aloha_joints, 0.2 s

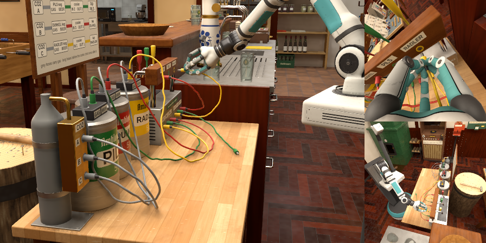R joints 14 31 102 100 32 56, 781 -46 266, 79 34 -51, -46 -22 -86, 9, tips 0 -11 145, 12 -4 147, 9 10 145, -9 9 146, -11 -3 146. Torso joints 632. Base. Camera -279 1492 547, 56 -79 -27, -82 -58 0
[0.248, 0.538, 1.781, 1.742, 0.559, 0.974, 0.05, 0.000, -0.011, 0.145, 0.012, -0.004, 0.147, 0.009, 0.010, 0.145, -0.009, 0.009, 0.146, -0.011, -0.003, 0.146, 0.632, 0.000, 0.000, 0.000]

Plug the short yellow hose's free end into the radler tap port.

[0.238, 0.552, 1.760, 1.749, 0.555, 0.979, 0.00, 0.000, 0.002, 0.138, -0.010, 0.003, 0.132, -0.004, -0.005, 0.133, 0.004, -0.006, 0.133, 0.009, 0.003, 0.132, 0.632, 0.000, 0.000, 0.000]
